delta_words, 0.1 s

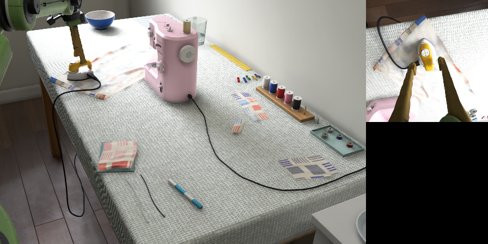R -387 664 1560, 8 99 7, -50 -2 87, 61. Camera 753, 1 52 85, 100 -2 0

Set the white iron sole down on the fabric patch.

R right 1 down 24 away 3 tipaway 1 close 5
